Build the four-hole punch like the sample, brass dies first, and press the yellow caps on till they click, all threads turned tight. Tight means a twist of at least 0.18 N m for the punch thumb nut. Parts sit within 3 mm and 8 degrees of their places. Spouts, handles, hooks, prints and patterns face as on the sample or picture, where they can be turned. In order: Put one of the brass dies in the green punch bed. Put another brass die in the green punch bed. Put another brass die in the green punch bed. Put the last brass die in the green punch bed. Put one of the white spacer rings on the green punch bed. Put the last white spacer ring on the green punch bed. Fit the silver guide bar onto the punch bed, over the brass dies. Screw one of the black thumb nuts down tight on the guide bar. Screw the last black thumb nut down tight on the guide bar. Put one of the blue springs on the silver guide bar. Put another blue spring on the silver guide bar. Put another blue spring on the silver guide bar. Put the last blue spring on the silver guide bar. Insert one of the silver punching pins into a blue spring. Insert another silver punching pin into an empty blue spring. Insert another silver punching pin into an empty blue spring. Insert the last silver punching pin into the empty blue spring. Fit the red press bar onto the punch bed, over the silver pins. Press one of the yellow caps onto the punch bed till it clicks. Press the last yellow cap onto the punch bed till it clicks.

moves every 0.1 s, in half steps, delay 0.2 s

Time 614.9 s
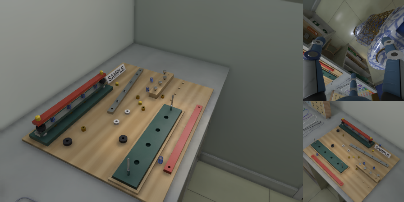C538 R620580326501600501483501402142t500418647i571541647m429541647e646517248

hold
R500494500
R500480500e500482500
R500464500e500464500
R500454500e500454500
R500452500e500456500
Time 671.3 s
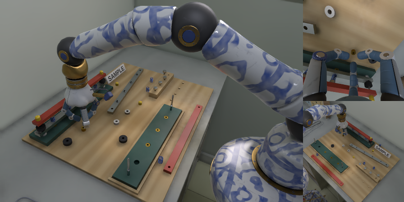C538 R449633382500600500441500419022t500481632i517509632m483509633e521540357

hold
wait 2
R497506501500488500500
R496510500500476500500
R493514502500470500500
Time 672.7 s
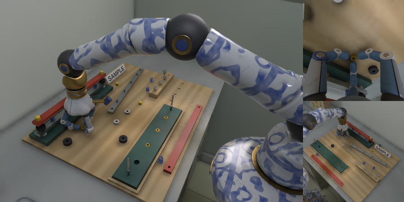C538 R447643382501600500464500407022t500481632i517509632m483509633e518547360

hold
Rt500503501i498499500m503499500
Rt500505501i496498500m505498500
Rt500505500i496498500
Rt500505500i496498500m505497500
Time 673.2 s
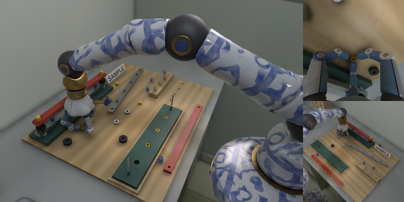C538 R447643382500600500464500407018t500483633i515508633m485508633e518547360

Rt500504500i496498500m505497500
Rt500500499i499500499m501499499
Rt500501498i497498497m503498497
Rt500502497i496498496m504498496
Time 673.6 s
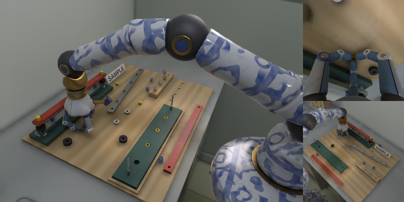C538 R447643382500600500464500407011t500487633i513507633m489507634e518547360

hold
Rt500502499i496498498
Rm503498498
hold
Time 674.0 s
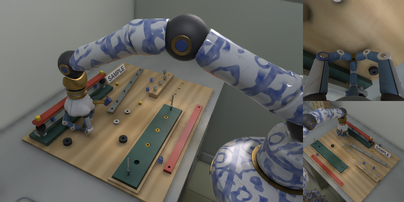C538 R447643382500600500464500407010t500487632i512507632m489506632e518547360

hold
R503480497
R509462493
R535456475498506499500
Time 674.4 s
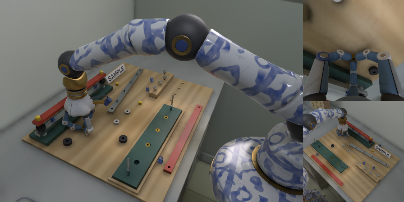C538 R448642382500600500464500407010t500487632i512507632m489506632e519546359

R562464455495512496500
R578472442491516495500
R583478440490518494500e545428472
R585484440490518494500
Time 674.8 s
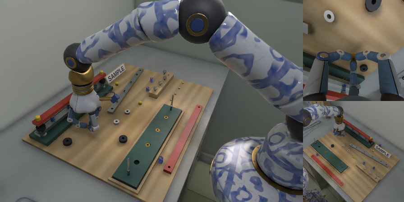C538 R458634374502600497457498410010t500487632i512507632m489506632e526531356

R585488440490518494500
R584492438490518494500
R584496438490518492500
R580500441492518493500
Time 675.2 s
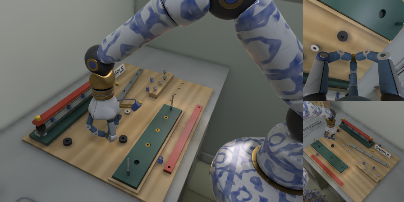C538 R476632362504599490446493416010t500487632i512507632m489506632e536518351

R573506449491516495500
R559512456491514495500
R547516467493510495500
R529518479
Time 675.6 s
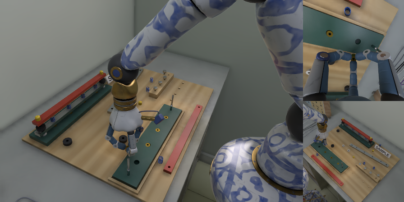C538 R491632351505599484436491424010t500487632i512507632m489506632e543512348

R514518490
R503512497
R501504498
hold
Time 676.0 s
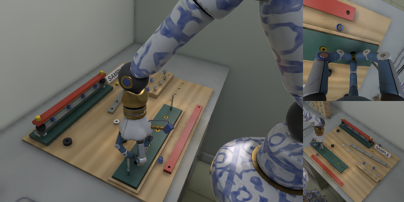C538 R495636348506598482434491425010t500487632i512507632m489506632e543512348

hold
hold
Ri497498498m503499498
hold
hold
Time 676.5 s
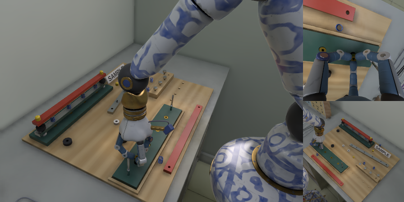C538 R495636348506598482434491425010t500487632i512507632m489506632e543512348

R500506500
R501510498
R501512498
R500510500
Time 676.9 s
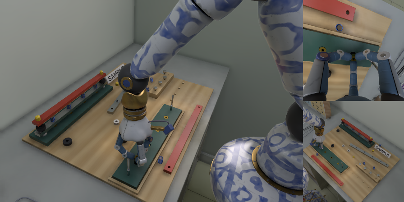C538 R495637348506598482434491425010t500487632i512506632m489506632e543512348

R500506500
R500502500
R501500503
hold
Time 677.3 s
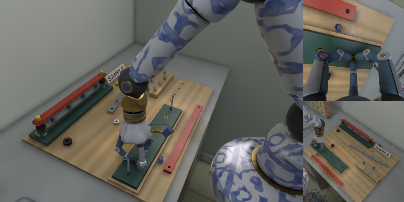C538 R495638347506598482434491425010t500487632i512506632m489506632e542513348

R499500504
hold
R499500502504502501500
R500502500507502503500
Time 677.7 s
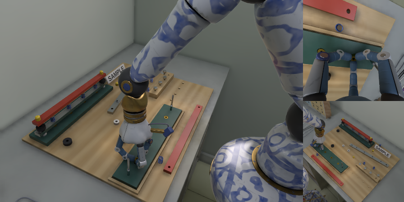C538 R495639348506598482434491425011t500487632i512506632m489506632e542513349

R501502498511500504500i498498498m502499499
R501502496516498504500i498499499m501499500
R503502497518500505500
R501500496515500506500i497500499m503499498
